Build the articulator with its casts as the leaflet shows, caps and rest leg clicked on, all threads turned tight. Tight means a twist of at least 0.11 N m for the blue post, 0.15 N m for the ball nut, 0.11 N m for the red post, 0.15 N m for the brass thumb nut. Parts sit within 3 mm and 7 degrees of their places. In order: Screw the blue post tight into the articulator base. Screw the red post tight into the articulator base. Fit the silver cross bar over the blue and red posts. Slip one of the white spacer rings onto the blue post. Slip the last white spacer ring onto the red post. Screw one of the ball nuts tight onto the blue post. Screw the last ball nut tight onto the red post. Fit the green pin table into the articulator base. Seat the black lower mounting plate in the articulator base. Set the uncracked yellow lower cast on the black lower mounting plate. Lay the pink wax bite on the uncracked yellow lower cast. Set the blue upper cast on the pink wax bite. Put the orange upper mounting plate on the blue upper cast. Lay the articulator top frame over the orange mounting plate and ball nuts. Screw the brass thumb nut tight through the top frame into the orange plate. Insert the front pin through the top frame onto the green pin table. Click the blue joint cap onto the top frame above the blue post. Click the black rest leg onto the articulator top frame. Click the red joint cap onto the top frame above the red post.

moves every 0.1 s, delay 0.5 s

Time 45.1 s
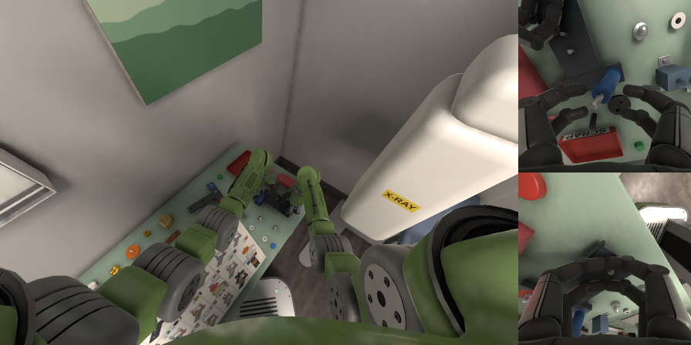C555 R537713344478597490517493402000t518495627i518506628m482506629r482495629e550634276 L503699359500600501418501443045t518531630i518469631m482469630r482531631e473620290 E493556

L495500496
L495500497
L496500497
L497500497
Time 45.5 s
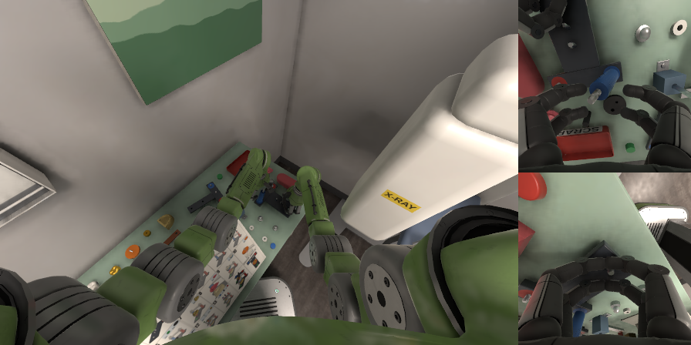C555 R537713344479597490517493402000t518495627i518506628m482506629r482495630e550634276 L502699359500600501421501438045t518531630i518469631m482469630r482531631e473621289 E493556

hold
hold
L500499500
hold
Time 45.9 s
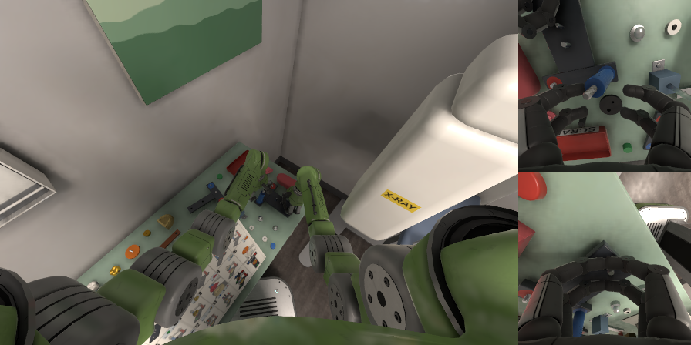C555 R537713344479597490517493402000t518495627i518506628m482506629r482495630e550634276 L500699358500600501421501438045t518531630i518469631m482469630r482531631e471623287 E493556

hold
hold
hold
L501500500
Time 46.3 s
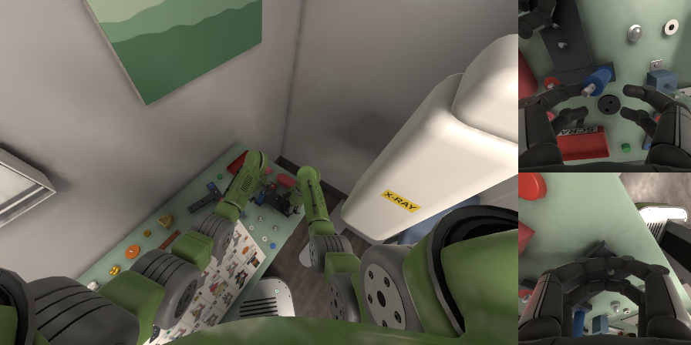C555 R537713344479597490517493402000t518495627i518506628m482506629r482495630e550634276 L499699357500600501421501438046t518531630i518469631m482469630r482531631e471623286 E493556

L502501500
hold
hold
hold
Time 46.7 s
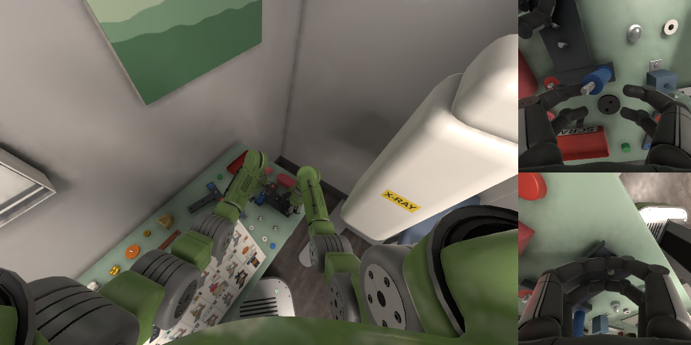C555 R537713344479597490517493402000t518495627i518506628m482506629r482495630e550634276 L499699357500600501421501438046t518531630i518469631m482469630r482531631e471623286 E493556

L504500500500493500500
L507500500500486500500
L507500499500483500500
L506500497500485500500
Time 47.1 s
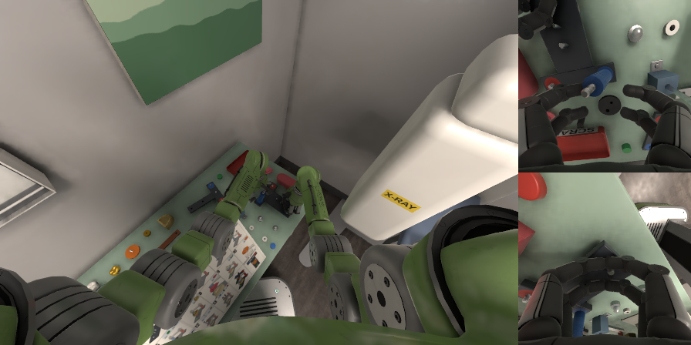C555 R537713344479597490517493402000t518495627i518506628m482506629r482495630e550634276 L500699357500600501421501438046t518531630i518469631m482469630r482531631e471623286 E493556

L504499498500490500500
hold
hold
hold
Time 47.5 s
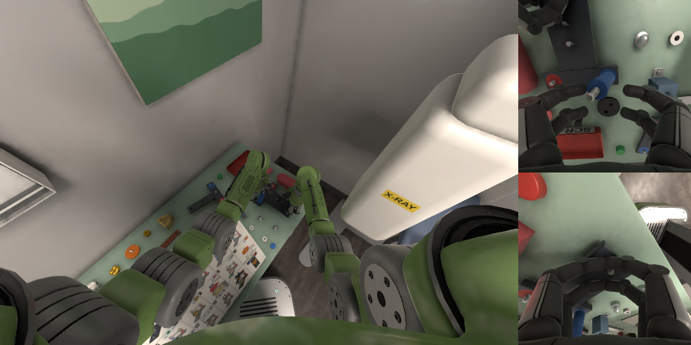C555 R537713344479597490517493402000t518495627i518506628m482506629r482495630e550634276 L502699357500600500432500427046t518531630i518469631m482469630r482531631e472623287 E493556

L500500500
hold
hold
L499500501t500492500i500506500m500505500r500494500
